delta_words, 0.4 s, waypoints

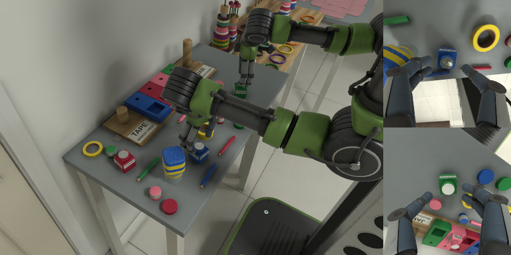R 199 607 831, 0 100 0, 2 0 -100, 55, tips 0 -37 145, 12 36 147, -12 36 147. L 43 611 534, 0 100 0, 70 0 72, 56, tips 0 37 146, 12 -36 147, -12 -36 147. Base. Camera 689, 2 72 69, 100 -3 0

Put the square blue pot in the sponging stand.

R right 0 open 1t500500500i500500500m500500500 L right 2 down 38 near 1 open 1t500500500i500499500m500499500 B500500500
